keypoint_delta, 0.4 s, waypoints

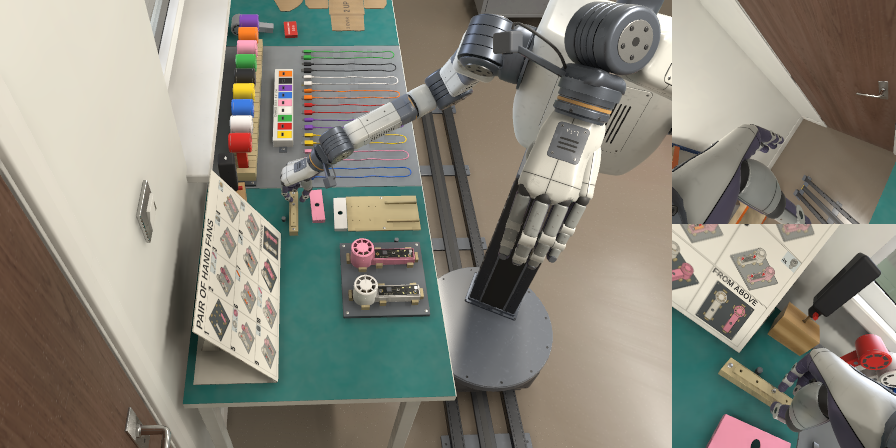R -77 1294 1055, -1 100 1, -100 -1 -3, 6, tips 15 32 125, 16 62 126, 6 44 74, -10 41 66, -21 39 59. L 242 584 453, 0 100 0, 41 0 91, 96, tips 15 12 123, 21 -106 124, 4 -106 125, -13 -107 122, -28 -104 102. Base. Camera 1342, 2 80 60, 100 -2 0

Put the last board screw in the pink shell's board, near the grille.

R500494482490497529499496530t500500500i500500500m499500500r500499499l500500500 L500500500 B500500500
